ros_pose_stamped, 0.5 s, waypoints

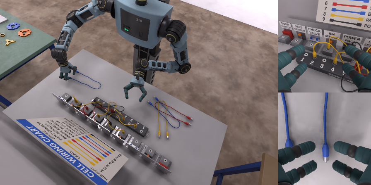R 447 -337 31, 0 0 -100, 98 17 0, 25, tips 19 -21 109, 19 21 109, -19 20 109, -19 -20 109. L 428 203 183, 88 31 -35, 33 -94 0, 64, tips 19 40 123, 19 -40 123, -19 -40 124, -19 40 124. Base. Camera 807 419 930, -49 -24 -84, -52 85 6
right_pose: {position: {x: 0.4475, y: -0.3368, z: 0.0306}, orientation: {x: -0.643, y: -0.766, z: -0.002, w: 0.001}}
right_gripper: {position: 0.0253}
right_thumb: {thumb_x: 0.0186, thumb_y: -0.0208, thumb_z: 0.1095}
right_index: {index_x: 0.0186, index_y: 0.0208, index_z: 0.1091}
right_middle: {middle_x: -0.0186, middle_y: 0.0204, middle_z: 0.1090}
right_ring: {ring_x: -0.0186, ring_y: -0.0205, ring_z: 0.1092}
left_pose: {position: {x: 0.4275, y: 0.2030, z: 0.1832}, orientation: {x: -0.809, y: -0.140, z: -0.563, w: 0.096}}
left_gripper: {position: 0.0638}
left_thumb: {thumb_x: 0.0186, thumb_y: 0.0400, thumb_z: 0.1231}
left_index: {index_x: 0.0186, index_y: -0.0400, index_z: 0.1235}
left_middle: {middle_x: -0.0186, middle_y: -0.0399, middle_z: 0.1236}
left_ring: {ring_x: -0.0186, ring_y: 0.0398, ring_z: 0.1238}
base: {forward: 0.0000, left: 0.0000, turn_left: 0.000}

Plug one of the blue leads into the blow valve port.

right_pose: {position: {x: 0.4486, y: -0.3357, z: -0.0061}, orientation: {x: -0.633, y: -0.774, z: -0.002, w: 0.001}}
right_gripper: {position: 0.0238}
right_thumb: {thumb_x: 0.0186, thumb_y: -0.0183, thumb_z: 0.1095}
right_index: {index_x: 0.0186, index_y: 0.0183, index_z: 0.1090}
right_middle: {middle_x: -0.0186, middle_y: 0.0180, middle_z: 0.1090}
right_ring: {ring_x: -0.0186, ring_y: -0.0181, ring_z: 0.1092}
left_pose: {position: {x: 0.4276, y: 0.2032, z: 0.1832}, orientation: {x: -0.809, y: -0.140, z: -0.563, w: 0.096}}
left_gripper: {position: 0.0637}
left_thumb: {thumb_x: 0.0186, thumb_y: 0.0399, thumb_z: 0.1231}
left_index: {index_x: 0.0186, index_y: -0.0401, index_z: 0.1235}
left_middle: {middle_x: -0.0186, middle_y: -0.0395, middle_z: 0.1232}
left_ring: {ring_x: -0.0186, ring_y: 0.0395, ring_z: 0.1234}
base: {forward: -0.0001, left: 0.0001, turn_left: 0.000}
